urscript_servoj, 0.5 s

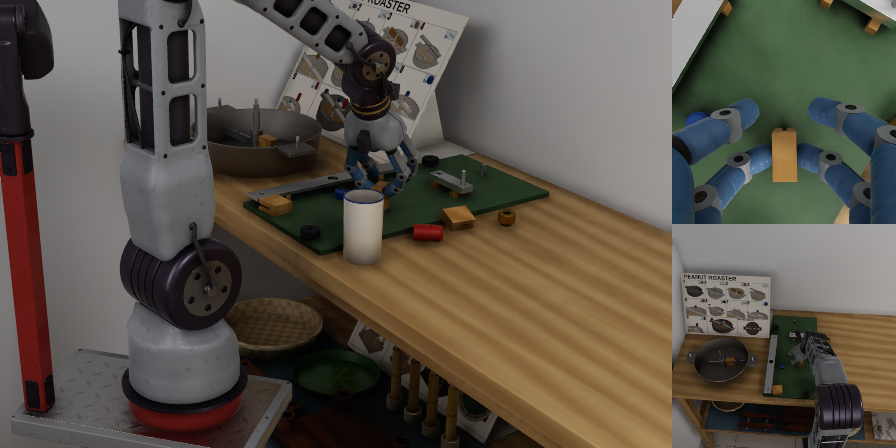R joints 33 -7 130 16 35 54, 692 -196 58, 41 -7 -91, -16 -99 1, 34, tips 18 -25 147, 18 25 146, -18 14 144, -18 -14 145. Torso joints 173. Camera -901 -531 656, 89 23 -38, 26 -97 2
servoj([0.5785, -0.1215, 2.2742, 0.2863, 0.6107, 0.9472])
rq_move(186)
set_thumb([0.018, -0.025, 0.147])
set_index([0.018, 0.025, 0.146])
set_middle([-0.018, 0.014, 0.144])
set_ring([-0.018, -0.014, 0.145])
set_torso([0.173])

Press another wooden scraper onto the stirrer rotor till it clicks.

servoj([0.5150, -0.3291, 2.2611, 0.2408, 0.8289, 0.9845])
set_index([0.018, 0.026, 0.146])
set_middle([-0.018, -0.002, 0.137])
set_ring([-0.018, 0.002, 0.137])
